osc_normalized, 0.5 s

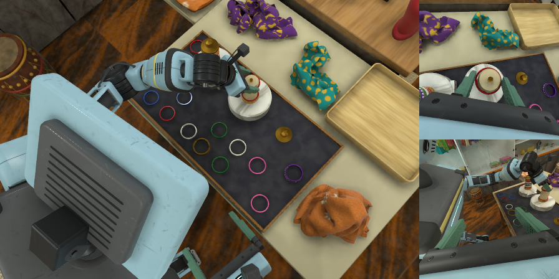R 304 -128 356, -3 92 -40, 100 2 -4, 110. L 658 175 161, 60 -16 -78, -26 -96 0, 57. Base. Camera 353 -151 1004, 11 29 -95, 80 -59 -9

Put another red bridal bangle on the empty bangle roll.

[0.000, 0.000, 0.000, 0.000, 0.000, 0.000, -1.00, 0.004, -0.003, -0.280, 0.000, 0.000, 0.000, 0.13, 0.000, 0.000, 0.000]
